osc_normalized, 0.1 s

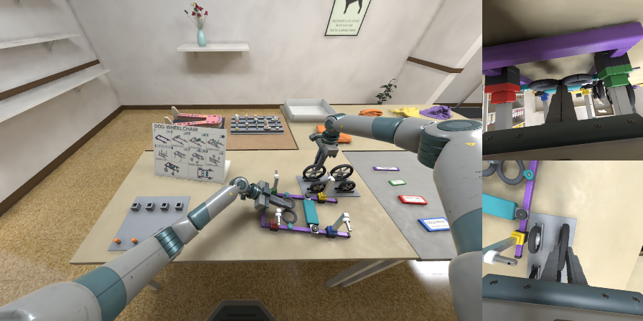R 735 -400 109, 0 0 -100, 100 1 0, 16. L 541 -219 44, -11 -88 -46, 99 -12 1, 0. Base. Head 0 43. Camera 139 -2 709, 73 0 -68, 0 -100 0

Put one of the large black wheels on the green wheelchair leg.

[-0.006, 0.045, 0.097, 0.002, 0.003, -0.013, 1.00, 0.000, 0.000, 0.000, 0.000, 0.000, 0.000, 0.92, 0.000, 0.000, 0.000, 0.000, 0.000]
